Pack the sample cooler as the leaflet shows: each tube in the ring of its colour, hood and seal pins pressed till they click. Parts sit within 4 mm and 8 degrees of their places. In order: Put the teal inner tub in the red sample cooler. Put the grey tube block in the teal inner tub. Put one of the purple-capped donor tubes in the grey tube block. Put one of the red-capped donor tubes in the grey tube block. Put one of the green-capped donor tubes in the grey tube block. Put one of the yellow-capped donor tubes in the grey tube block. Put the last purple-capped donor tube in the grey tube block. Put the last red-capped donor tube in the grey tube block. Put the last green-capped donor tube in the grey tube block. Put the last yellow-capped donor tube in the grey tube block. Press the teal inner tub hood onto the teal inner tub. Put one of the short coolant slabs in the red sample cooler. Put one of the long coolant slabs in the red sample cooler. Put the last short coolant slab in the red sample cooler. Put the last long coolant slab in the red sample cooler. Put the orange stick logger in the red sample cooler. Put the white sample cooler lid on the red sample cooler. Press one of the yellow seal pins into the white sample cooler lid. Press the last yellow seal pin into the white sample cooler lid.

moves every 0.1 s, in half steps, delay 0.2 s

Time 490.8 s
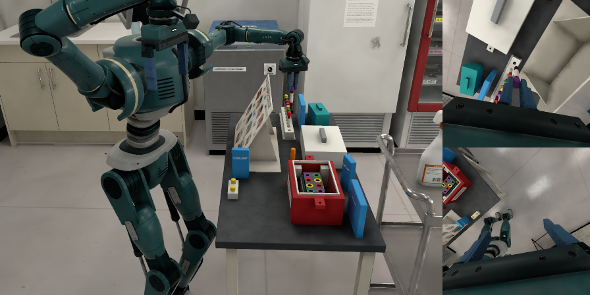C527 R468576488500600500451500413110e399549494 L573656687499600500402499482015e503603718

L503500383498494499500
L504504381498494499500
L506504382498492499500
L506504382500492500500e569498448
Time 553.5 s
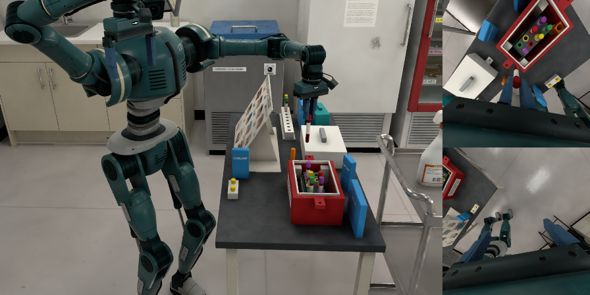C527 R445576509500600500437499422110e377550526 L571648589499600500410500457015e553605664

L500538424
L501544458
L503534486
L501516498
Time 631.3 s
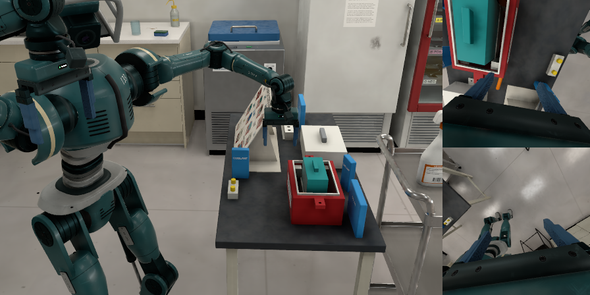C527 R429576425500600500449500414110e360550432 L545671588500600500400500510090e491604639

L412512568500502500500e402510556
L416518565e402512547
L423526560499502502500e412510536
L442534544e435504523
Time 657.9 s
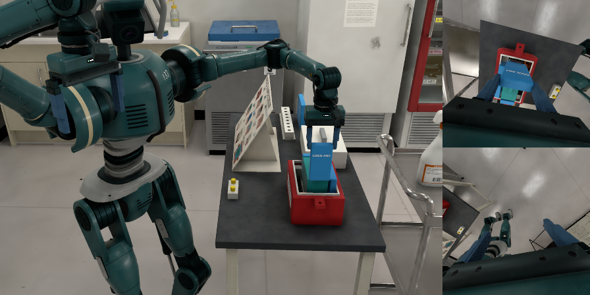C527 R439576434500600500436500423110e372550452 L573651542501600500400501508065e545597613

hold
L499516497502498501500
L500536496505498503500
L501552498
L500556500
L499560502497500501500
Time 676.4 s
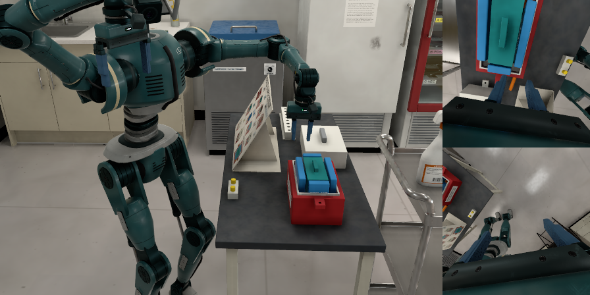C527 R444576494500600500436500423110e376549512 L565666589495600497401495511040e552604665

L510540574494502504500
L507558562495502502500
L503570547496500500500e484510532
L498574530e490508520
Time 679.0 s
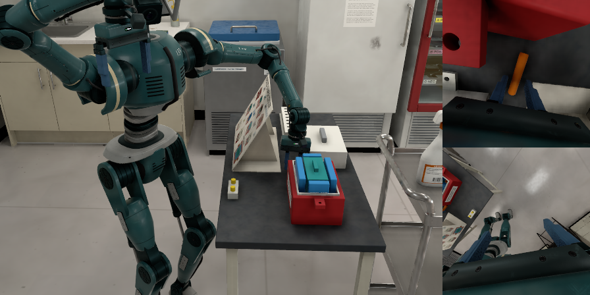C527 R444576494500600500436500423110e377550512 L564714617489599491401491513036e546618681

hold
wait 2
L502500501500500500493
hold
L500500500500500500493
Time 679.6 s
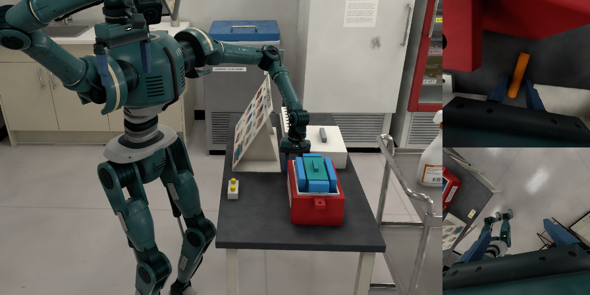C527 R444576494500600500436500423110e377550512 L563716617490599491401491513036e546619680

L500500500500500500493
hold
L500500500500500500493
hold
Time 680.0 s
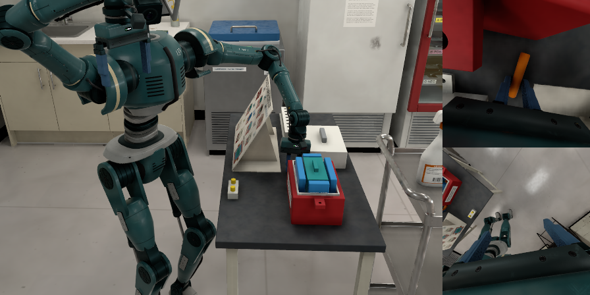C527 R444576494500600500436500423110e377550512 L564716617490599491401491514022e546619680

L500500500500500500493
hold
L500500500500500500493
L500490500
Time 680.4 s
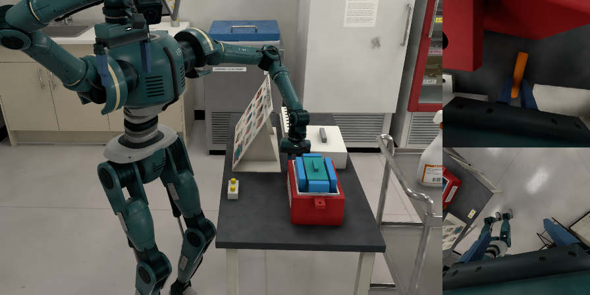C527 R444576494500600500436500423110e377550512 L564716617490599491401491514017e546619680

L503470499
L505448498
L505436498
L507426495
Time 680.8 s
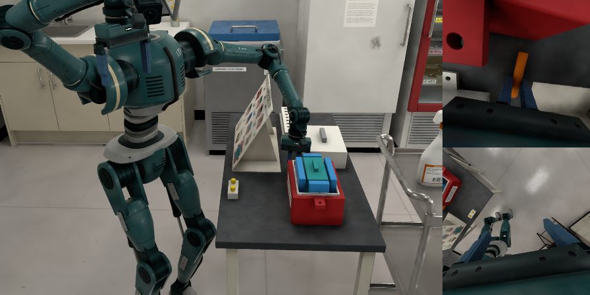C527 R444576494500600500436500423110e377550512 L564712617490599491401491514017e545618681

L511414488e499466511
L513406482
L514402478
L505408471501504498500
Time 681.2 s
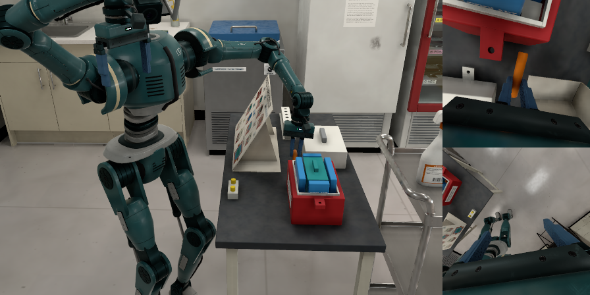C527 R444576494500600500436500423110e377550512 L566695615490599490401491514017e545612685

L493418461502510496500
L478434446505518494500
L464444435509524491500
L455450426508528488500
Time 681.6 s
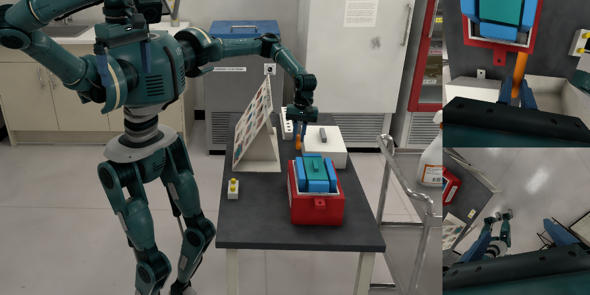C527 R444576494500600500436500423110e376549512 L566677608491599492402493518017e546607683

L451454424508532488500e524480429
L451468428505534491500e520482429
L453486434502536496500
L456506440498538499500
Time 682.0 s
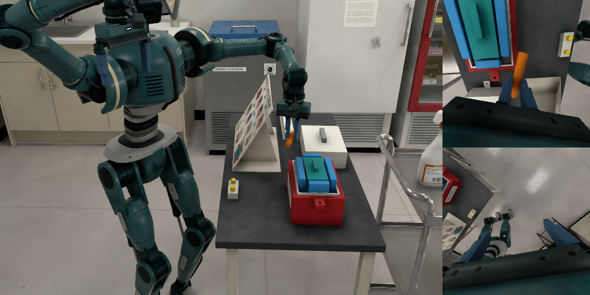C527 R444576494500600500436499423110e376549512 L557667593499600499408499539017e551604671

L458514445497540501500
L457516447497540501500
L458516445497540501500
L460518446499540502500
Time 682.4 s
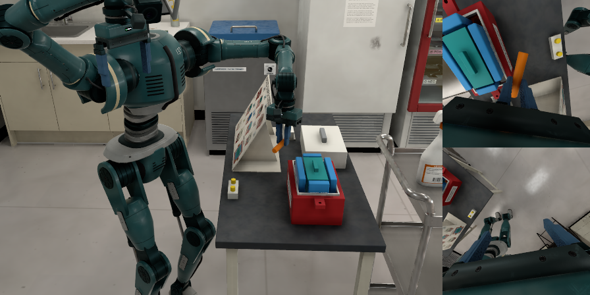C527 R444576494500600500436499423110e376549512 L547668581499600499422500563017e553604658

L459518448499540502500
L457518447499540502500
L457518447497538501500
L459518448499538502500
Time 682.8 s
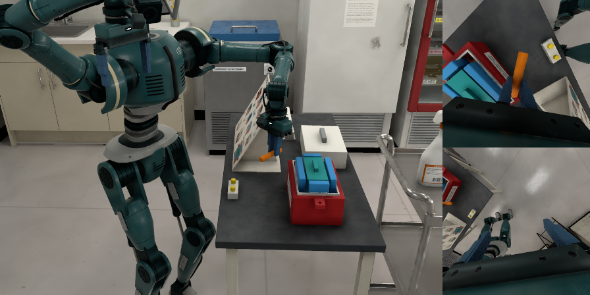C527 R444576494500600500436499423110e376549512 L539671570498600498443500582017e553606646

L459518448499540502500
L464528451498540504500
L473548455498540504500
L481568461500538504500
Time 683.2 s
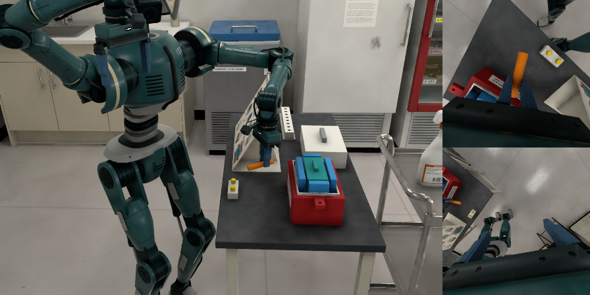C527 R444576494500600500436499423110e376549512 L530675559496600499469500595017e552609634

L489582463499538506500
L497588471499534506500
L499586479498526504500
L500580487499516502500
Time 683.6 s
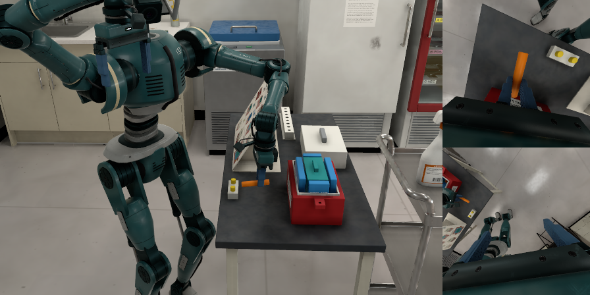C527 R444576494500600500436500423110e376549512 L526690551491600500497499600017e548616624

L499576493499508502500
L501568498
L500556500
L500536500
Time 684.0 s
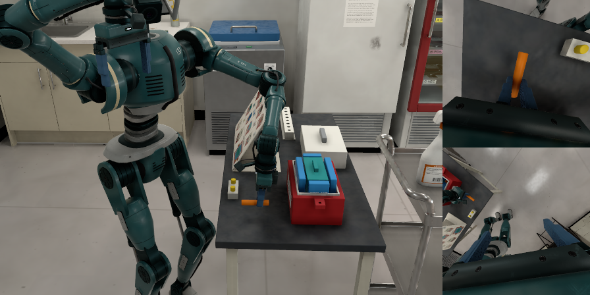C527 R444576494500600500436500423110e376549512 L526707549489599501507500600017e543626619

L500516500
hold
L500500500
hold
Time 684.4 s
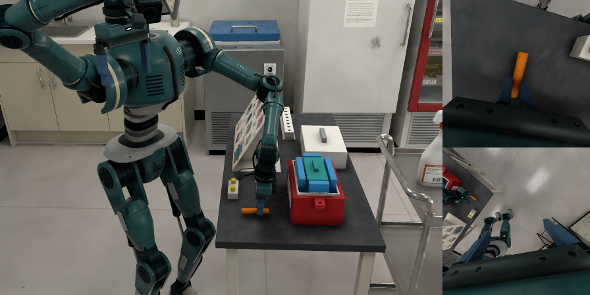C527 R444576494500600500436500423110e376549512 L526713548489599500507500600017e541630618

hold
L499506502
L499514502500502500500
L500516500
L500514500
hold
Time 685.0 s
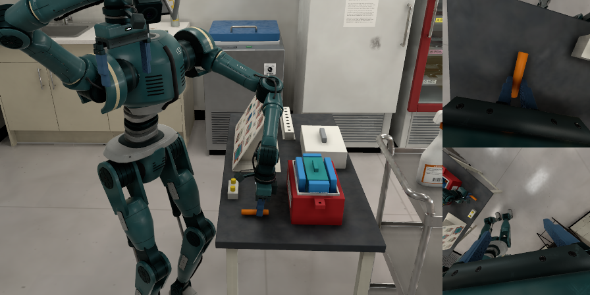C527 R444576494500600500436500423110e376549512 L526715549489599501508500600017e541631618

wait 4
L499504502
L499502502501500498517
hold
L500500500
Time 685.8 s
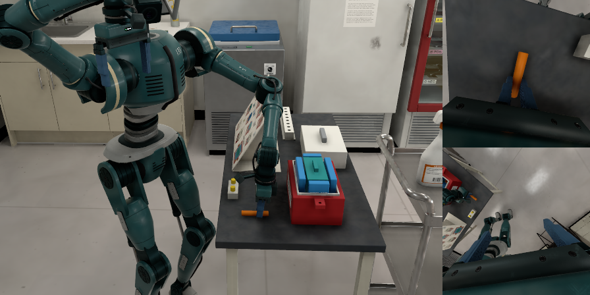C527 R444576494500600500436500423110e376549512 L526716548489599500508500600017e540631617

hold
hold
L500498500499500493500
L497496501498500486500e504484493
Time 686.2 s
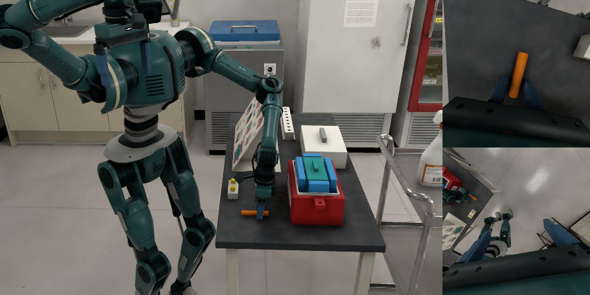C527 R444576494500600500436500423110e376549512 L526716548490599501508500600034e540631617

L496492500498500477500
L496490500497500470500
L491492500497500465500
L488494501498498463500
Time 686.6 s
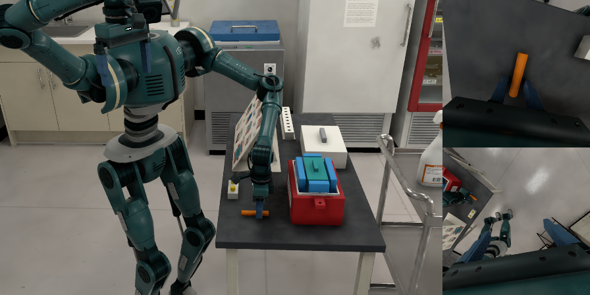C527 R444576494500600500436499423110e376549512 L526715549499600500508500600034e541629616

L487496500498498463500
L485498499498500463500
L484498501498500463500
L484496501498500463500
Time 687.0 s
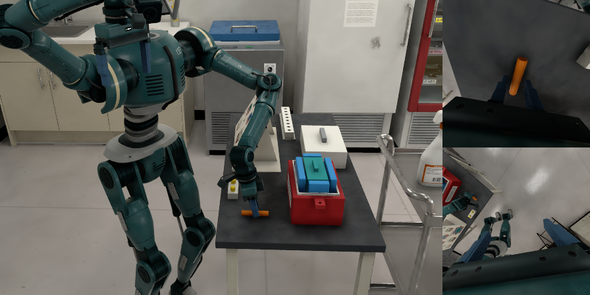C527 R444576494500600500436500423110e376549512 L524714549525597498507500600034e539626611

L484496501498500463500
L484496501498500463500
L484500501497500465500
L486504502497500467500
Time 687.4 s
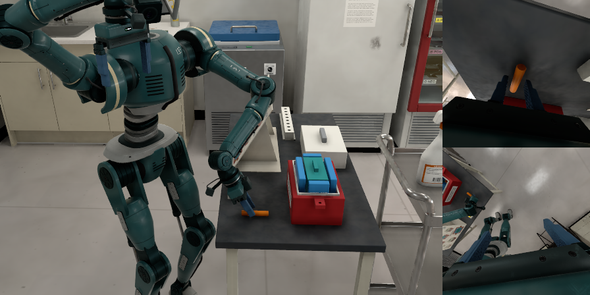C527 R444576494500600500436500423110e376549512 L520713549549587497507500600034e533627603

L487506503497498474500
L493506501500500482500
L496504500500500491500
hold
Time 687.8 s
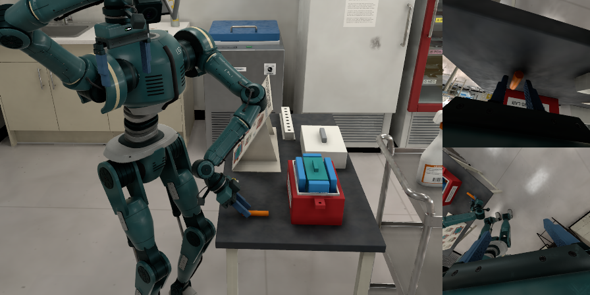C527 R444576494500600500436500423110e376549512 L517713549568573495507500600034e525631596

hold
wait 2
L500502500
L500504500500500500493
hold
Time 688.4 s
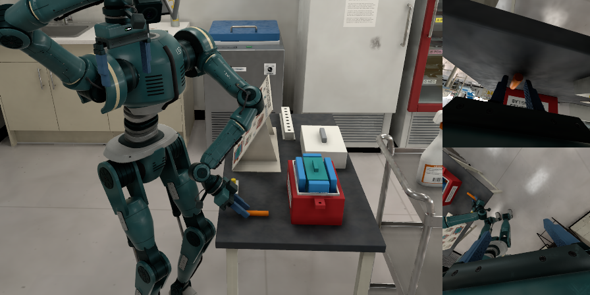C527 R444576494500600500436500423110e376549512 L517714549571570495507500600034e523632595

L500500500500500500493
hold
L500500500500500500493
hold
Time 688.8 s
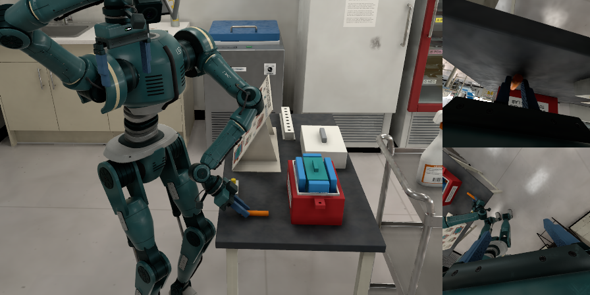C527 R444576494500600500436500423110e376549512 L517714549571570495507500600022e522632595

L500500500500500500493
hold
L500498500501500503493
L500488500502500505500
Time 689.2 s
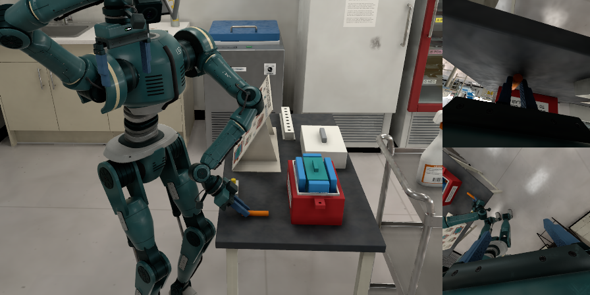C527 R444576494500600500436500423110e376549512 L517714549571570495507500600017e522632595

L498474499501500512500
L498462499502500519500
L496456498501500525500
L497462496502500532500
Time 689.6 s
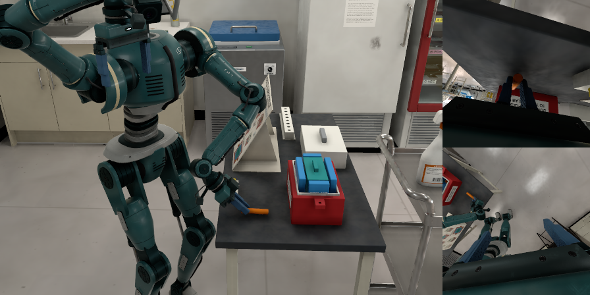C527 R444576494500600500436500423110e376549512 L517711549567575496507500600017e525630596

L498472495503498535500
L501480494503498538500
L499484493503500539500
L499484493501500538500
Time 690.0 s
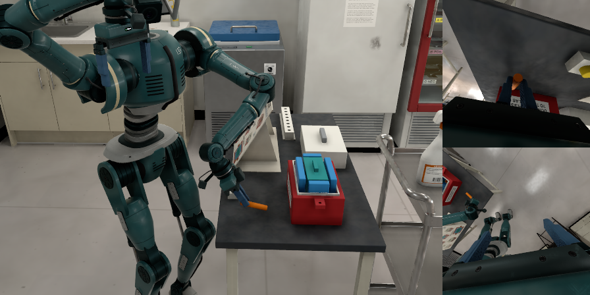C527 R444576494500600500436500423110e376549512 L516704549548588497506500600017e533623601

L499484493501500538500
L499482493503500538500
L496482494503500538500
L496482494503500539500
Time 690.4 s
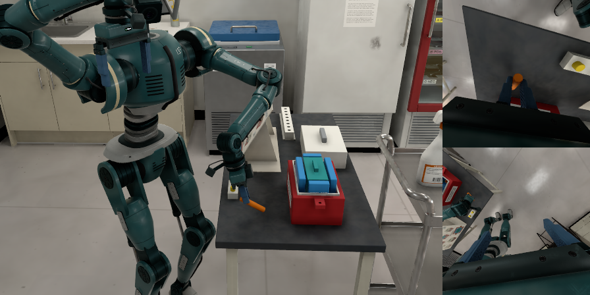C527 R444576494500600500436500423110e376549512 L516700547521598499506500600017e539621609

L496484494501500538500
L499486493501500538500
L499490493501500538500
L499492493503500539500
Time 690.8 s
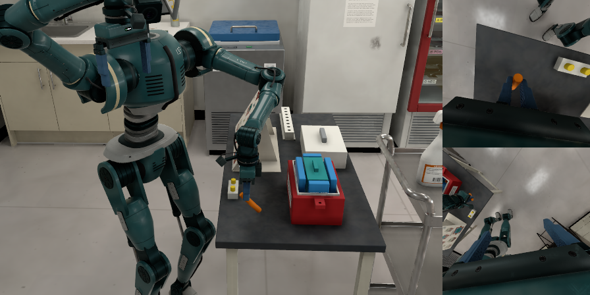C527 R444576494500600500436500423110e376549512 L515696546494600501507500600017e542622614

L499494493503500538500
L498496495503500538500
L497496492503500538500
L497494492503500538500
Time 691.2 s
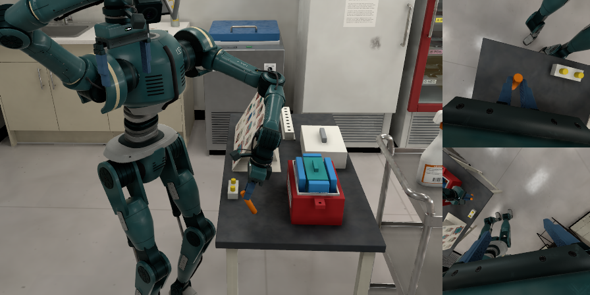C527 R444576494500600500436500423110e376549512 L515694544466594502506500600017e542625616

L497494492502500537500
L499498493502500537500
L500504496501500534500
L500514496501500525500
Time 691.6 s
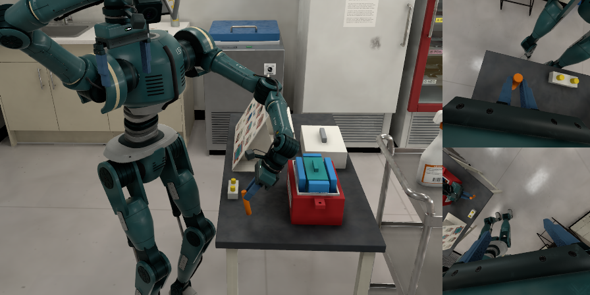C527 R444576494500600500436500423110e376549512 L514693542442581504507500600017e539630614

L499522497502500514500
L498516499
L500508500
hold
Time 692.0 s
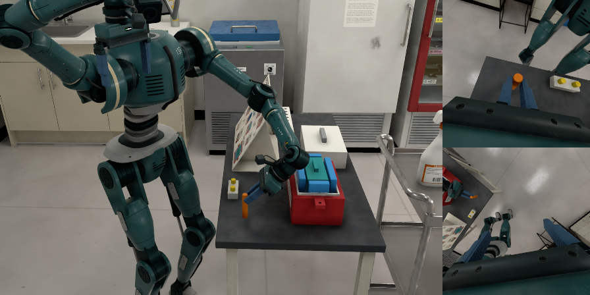C527 R444576494500600500436500423110e376549512 L514696541430571505507500600017e533634608

L500500500500500500500
L500500500
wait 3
L500506500
L500512500
L500516500
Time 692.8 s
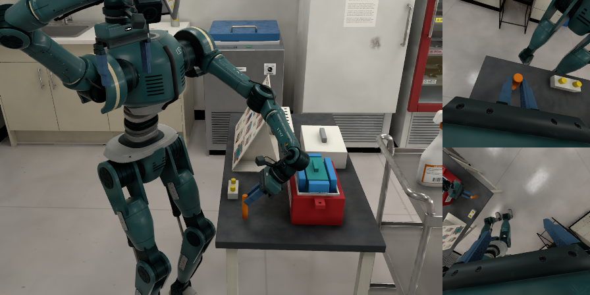C527 R444576494500600500436500423110e376549512 L514697541430571505507500600017e533635608

L500512500
hold
L500502500
hold
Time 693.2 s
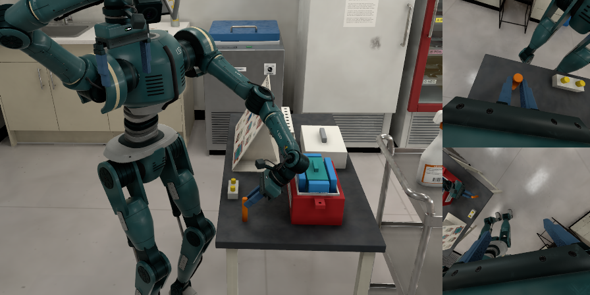C527 R444576494500600500436500423110e376549512 L514699541430571505507500600017e531636606

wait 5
L500500500500500500525
hold
hold
hold
hold
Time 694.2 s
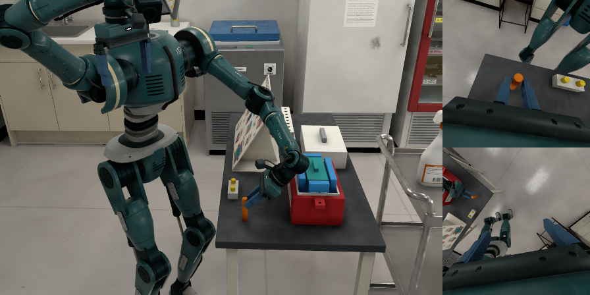C527 R444576494500600500436500423110e376549512 L514699541430571505507500600027e531636606

hold
hold
L502496501499500493500
L502490501499500484500
L503482499499500475500
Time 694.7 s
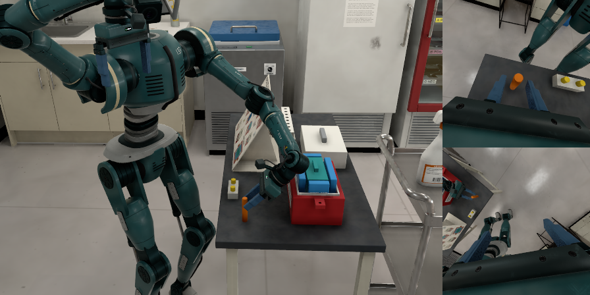C527 R444576494500600500436500423110e376549512 L514699541430571505507500600042e531636606

L501478498497500470500
L500476500497500465500
L500476500497500462500
L500480500497500462500
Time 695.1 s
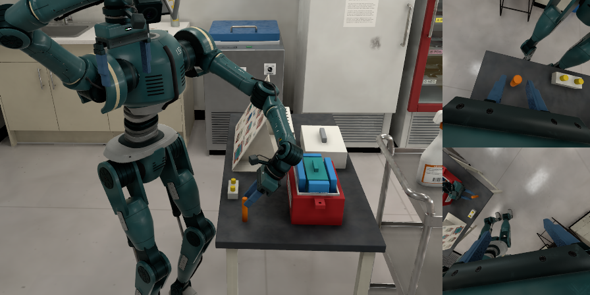C527 R444576494500600500436500423110e376549512 L515696541442581504507500600042e537632611

L498486499497500462500
L498490499498500463500
L498490499498500463500
L498490499497500465500
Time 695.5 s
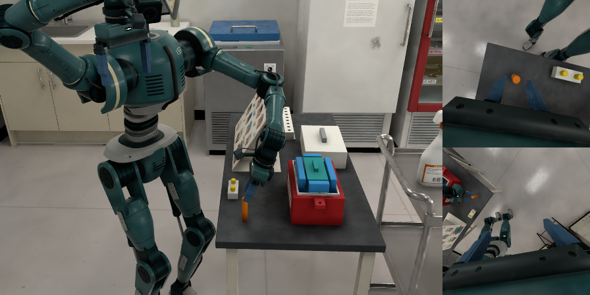C527 R444576494500600500436500423110e376549512 L514693541466594502507500600042e541625614

L498490499497500467500
L500492500497500474500
L500494500500500482500
L500496500501500489500
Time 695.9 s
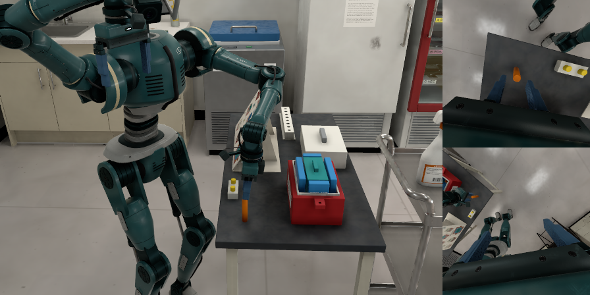C527 R444576494500600500436500423110e376549512 L514691541491600500507501600042e542619612

hold
hold
L500502500
hold
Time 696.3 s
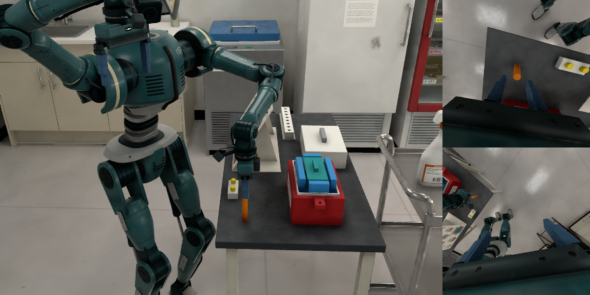C527 R444576494500600500436500423110e376549512 L514690541500600500507500600042e541617610

hold
hold
L499512502502502501492
L498522504
L498528504502502501500
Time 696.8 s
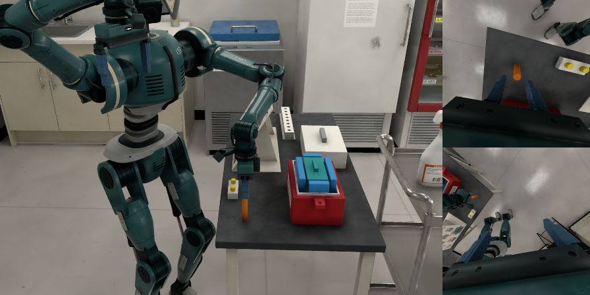C527 R444576494500600500436500423110e376549512 L514690541500600500507500600042e541617610

L499524502
L500514500
L500506500
hold
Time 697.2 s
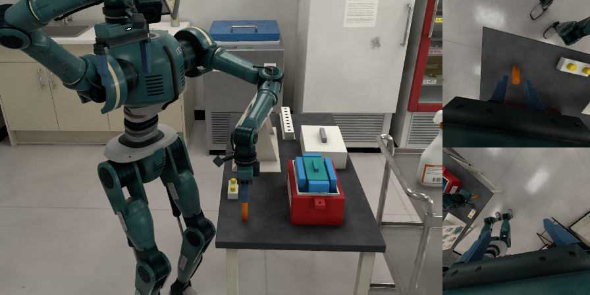C527 R444576494500600500436500423110e376549512 L514695542500600501508499600034e540620610

hold
hold
L500500500500500500493
hold
hold
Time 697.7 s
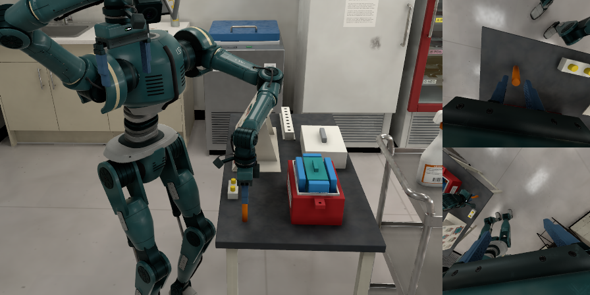C527 R444576494500600500436500423110e376549512 L514696542500600501508499600034e540620610

L500500500500500500493
hold
L500500500500500500493
hold
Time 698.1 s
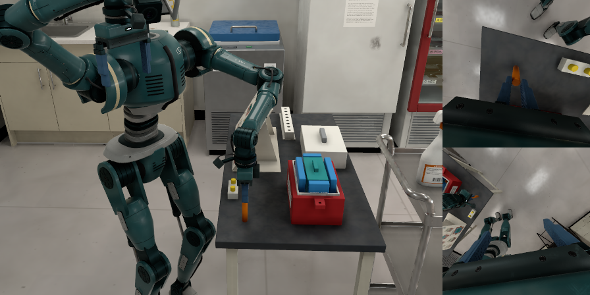C527 R444576494500600500436500423110e376549512 L514696542500600501508499600020e540620610

hold
L500488500500500500493
L502470501
L513450500500494500500
L531436500500486500500
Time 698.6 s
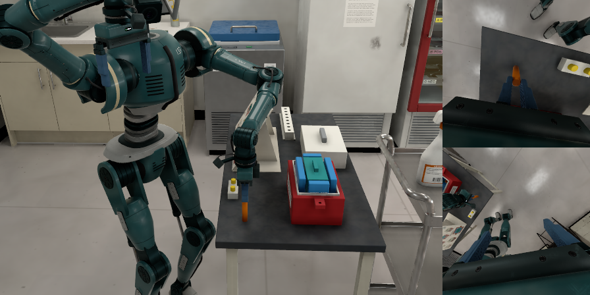C527 R444576494500600500436500423110e376549512 L514695542500600501508499600017e540620610

L542434501500476500500
L539442502500468500500
L535452502500464500500
L535456502500462500500
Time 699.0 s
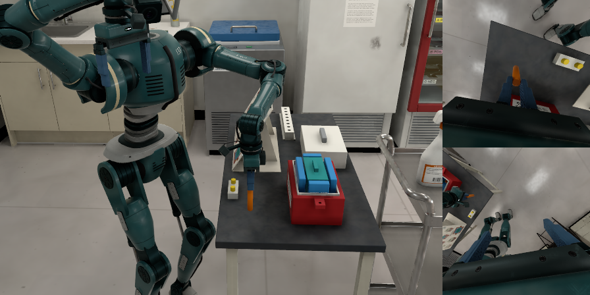C527 R444576494500600500436500423110e376549512 L519683542500600501499499600017e543613612

L533456501500462500500
L533456501500462500500
L533456501500462500500
L533454501500462500500
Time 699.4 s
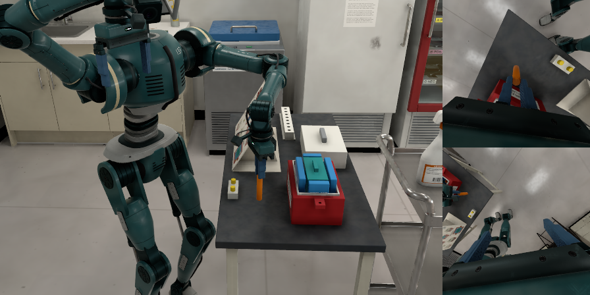C527 R444576494500600500436500423110e376549512 L527673542500600501472499596017e545609615

L532456503500462500500
L532456503500464500500
L533456501500464500500
L533456501500462500500
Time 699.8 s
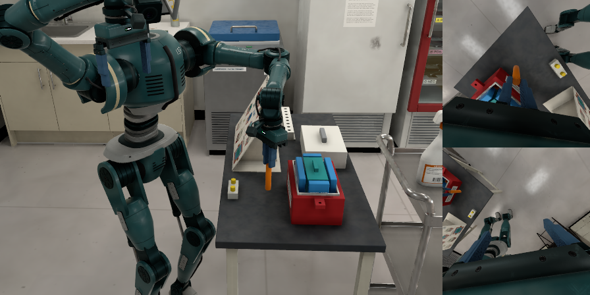C527 R444576494500600500436500423110e376549512 L533664543499600501447499585017e546604617

L533456501500462500500
L533456501500462500500
L532462503500462500500
L532472503501464498500
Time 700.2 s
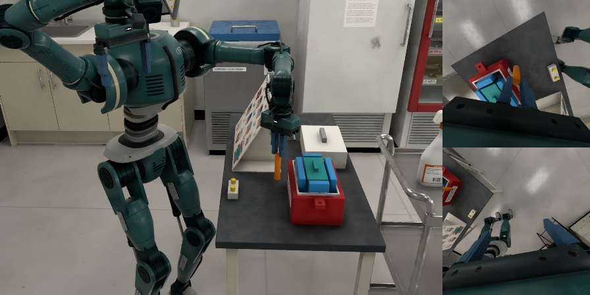C527 R444576494500600500436500423110e376549512 L540655543499600501426499567017e547600618

L533484501501464498500
L533494501500462500500
L533502501498462499500
L533508501498462499500
